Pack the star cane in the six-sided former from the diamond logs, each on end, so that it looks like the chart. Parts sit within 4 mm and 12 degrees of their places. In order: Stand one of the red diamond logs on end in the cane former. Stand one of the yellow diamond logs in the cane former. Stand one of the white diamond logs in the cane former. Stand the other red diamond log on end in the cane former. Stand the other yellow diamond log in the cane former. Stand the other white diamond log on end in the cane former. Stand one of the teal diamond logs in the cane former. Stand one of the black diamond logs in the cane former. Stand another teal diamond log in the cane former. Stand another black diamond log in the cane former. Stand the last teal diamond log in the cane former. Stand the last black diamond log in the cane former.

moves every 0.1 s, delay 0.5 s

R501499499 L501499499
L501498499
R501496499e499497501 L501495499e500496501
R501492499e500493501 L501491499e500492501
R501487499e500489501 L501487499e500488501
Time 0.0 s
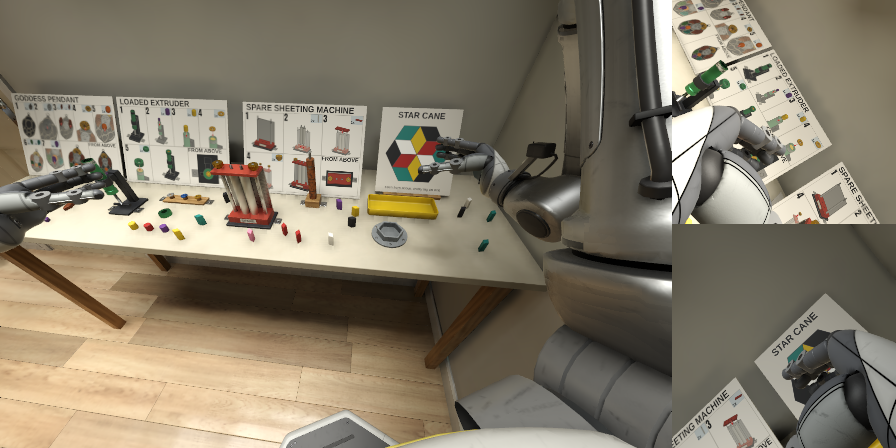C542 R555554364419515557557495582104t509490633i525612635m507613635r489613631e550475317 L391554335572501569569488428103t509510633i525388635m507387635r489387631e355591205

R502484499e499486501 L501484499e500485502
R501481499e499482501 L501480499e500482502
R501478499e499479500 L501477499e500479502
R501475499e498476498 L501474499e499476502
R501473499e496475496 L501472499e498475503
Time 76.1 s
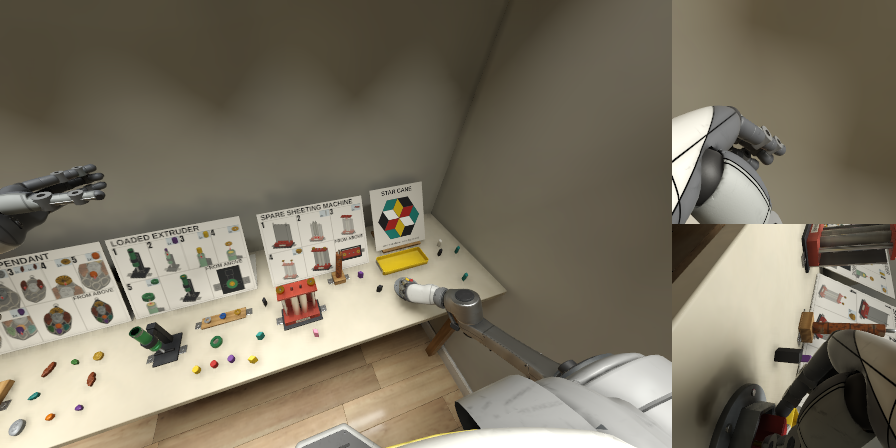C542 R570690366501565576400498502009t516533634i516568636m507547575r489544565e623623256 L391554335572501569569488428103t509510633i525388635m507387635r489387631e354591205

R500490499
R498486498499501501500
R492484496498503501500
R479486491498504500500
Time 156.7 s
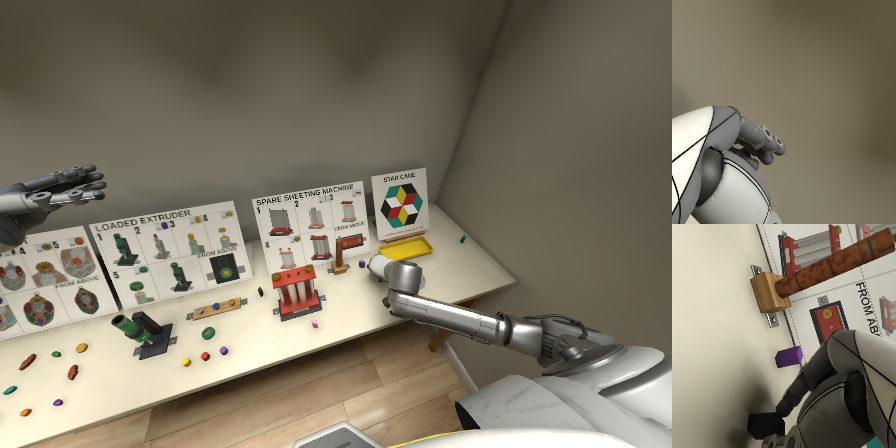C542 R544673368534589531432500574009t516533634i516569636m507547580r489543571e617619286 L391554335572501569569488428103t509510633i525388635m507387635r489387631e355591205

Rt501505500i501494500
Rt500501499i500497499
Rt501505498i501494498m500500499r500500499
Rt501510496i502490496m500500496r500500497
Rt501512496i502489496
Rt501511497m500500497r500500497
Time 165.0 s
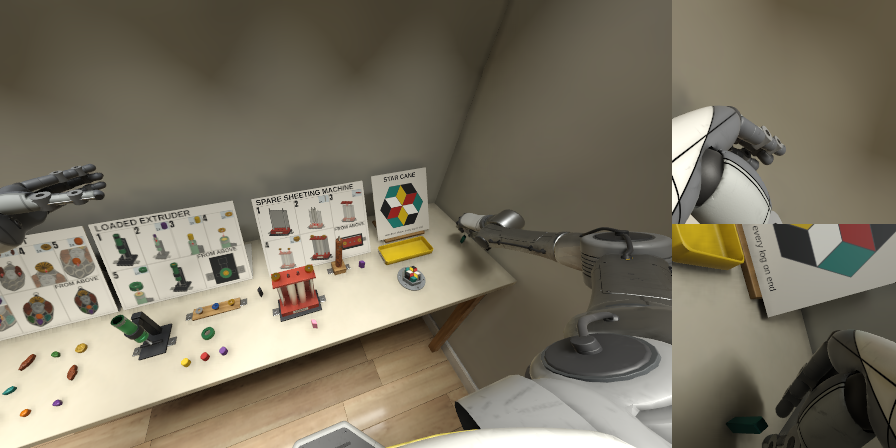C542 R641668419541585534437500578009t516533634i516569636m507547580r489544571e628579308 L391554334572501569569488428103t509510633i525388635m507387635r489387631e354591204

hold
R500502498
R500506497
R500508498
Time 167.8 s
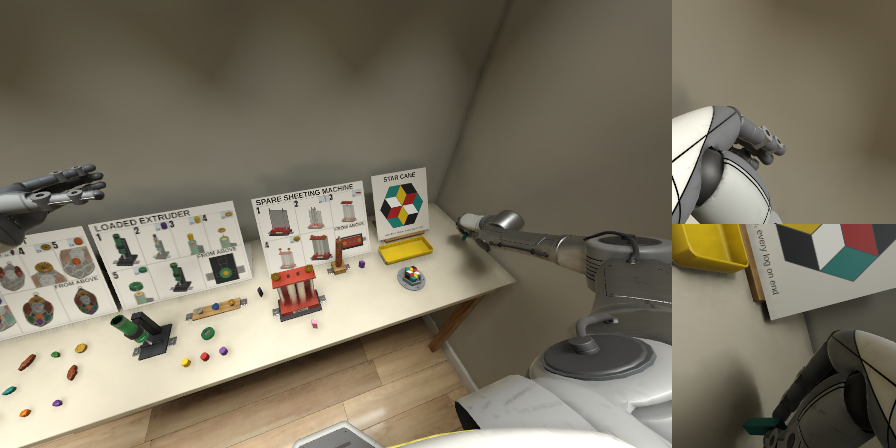C542 R639666417541585534435501576001t516537634i518562635m507547573r489544564e630580306 L391554334572501569569488428103t509510633i525388635m507387635r489387631e354591204

R456493465500487501500
R456495465499487501500
R455497465499488501500
R455499465500488501500
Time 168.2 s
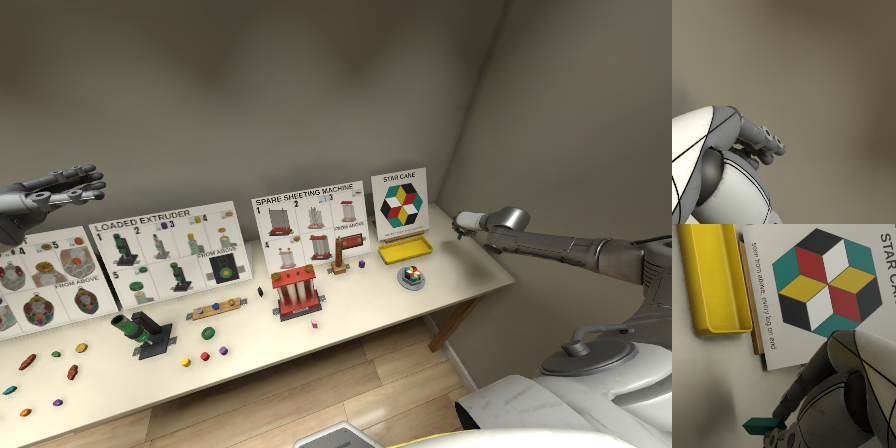C542 R625656406535585541423500564001t516537634i518562635m507548570r489545561e639572296 L391553335572501569569488428103t509510633i525388635m507387635r489387631e354591204

R456501465500487501500
R457503466499486501500
R458505466499486501500
R467509473500489500500
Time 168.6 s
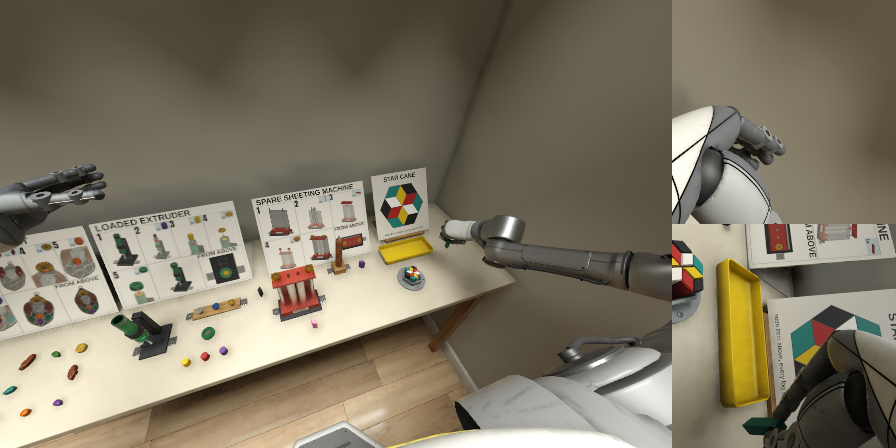C542 R606653392527585546413500549001t516537634i518562635m507548568r489546560e644569287 L391554335572501569569488428103t509510633i525388635m507387635r489387631e354591204

R478512481500491500500
R489509490499494501500
R496504496
hold
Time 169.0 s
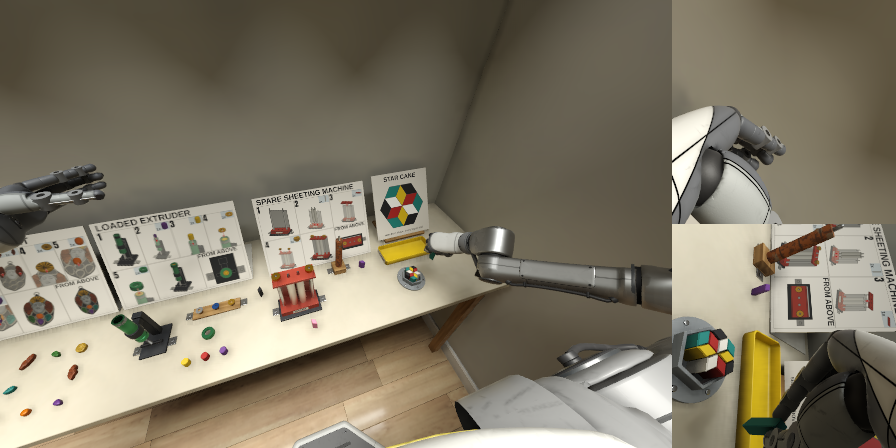C542 R587654379517585550405500532001t516537634i518562635m507548568r489546560e645570283 L391554335572501569569488428103t509510633i525388635m507387635r489387631e354591205

hold
hold
hold
hold
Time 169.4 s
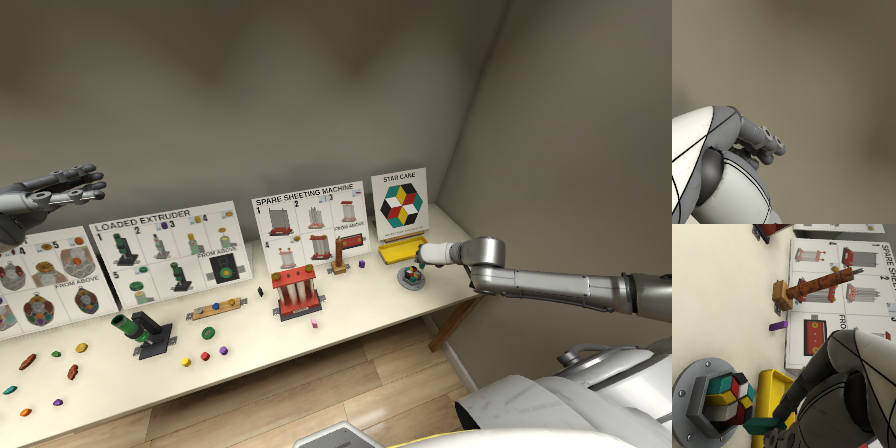C542 R579658372512585552402500522001t516537634i518562635m507548568r489546560e645573282 L391554335572501569569488428103t509510633i525388635m507387635r489387631e354591205

R501499499
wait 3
R499503500501502499500
R499507500501504499500
R499508499501503499500
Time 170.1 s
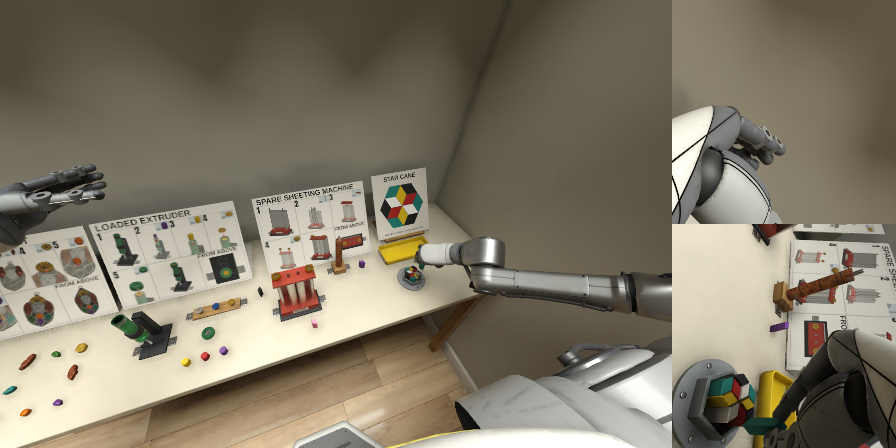C542 R579658372511585551402500522001t516537634i518562635m507548568r489546560e645572283 L391554335572501569569488428103t509510633i525388635m507387635r489387631e354591205

R500508499501502499500
R500508499
R500508499
R499508499
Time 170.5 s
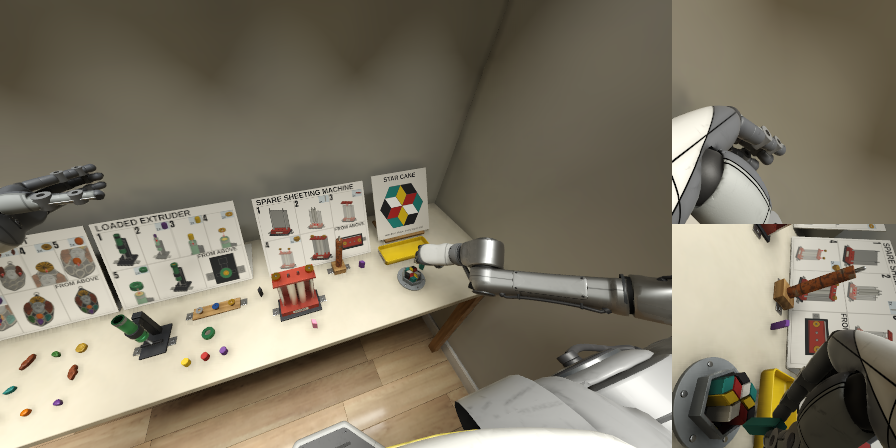C542 R579659372513585552403500524001t516537634i518562635m507548568r489546560e645574282 L391554335572501569569488428103t509510633i525388635m507387635r489387631e354591205

R499507499
R500506499
R500506499
R500505499
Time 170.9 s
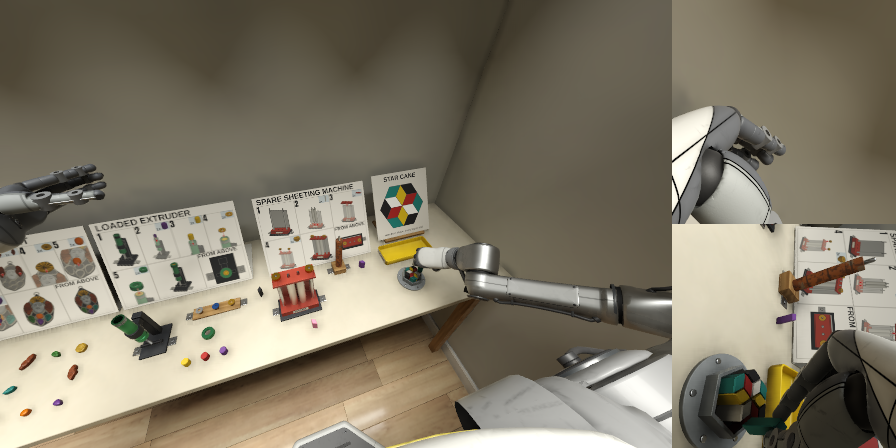C542 R579663372515584552404501526001t516537634i518562635m507548568r489546560e644580280 L391554335572501569569488428103t509510633i525388635m507387635r489387631e354591205

R500504499
hold
Rt502512496i501490497m500501499r500501500
hold
